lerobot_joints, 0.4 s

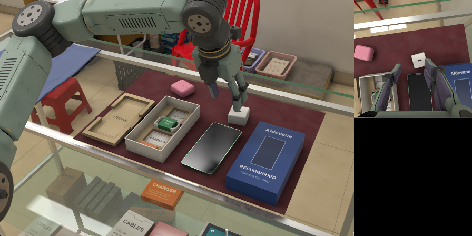R joints -22 109 75 102 86 94 -74, 697 -265 987, 33 -4 -94, -14 -99 0, 54. Torso joints 601. Camera 30 -542 1498, 67 41 -62, 48 -87 -6
{"j1.pos": -22.0, "j2.pos": 109.4, "j3.pos": 75.4, "j4.pos": 102.4, "j5.pos": 86.5, "j6.pos": 94.5, "j7.pos": -74.2, "grip.pos": 45, "t1.pos": 601.4}

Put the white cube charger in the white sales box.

{"j1.pos": -15.5, "j2.pos": 111.9, "j3.pos": 79.9, "j4.pos": 96.5, "j5.pos": 88.3, "j6.pos": 96.5, "j7.pos": -87.5, "grip.pos": 45, "t1.pos": 601.6}
